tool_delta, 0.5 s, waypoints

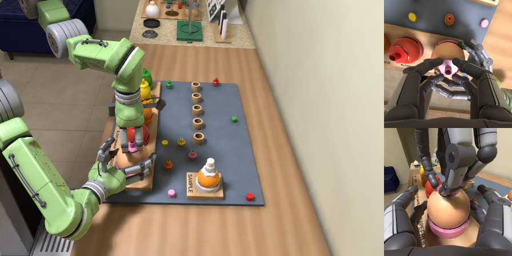R -125 652 635, 40 10 91, 91 0 -41, 116, tips 18 -66 147, 18 66 147, -18 52 149, -18 -50 150. L -123 618 640, 0 100 0, 20 0 -98, 16, tips 19 15 145, 18 -17 145, -18 -15 145, -18 16 145. Base. Camera 1604, 4 65 76, 100 -6 0

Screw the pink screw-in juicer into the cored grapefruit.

R500500500501500500499t500501500i500500500m500488501r500508500 L500500497500500501509t499508502i500494501m500493501r500506501 B500500500
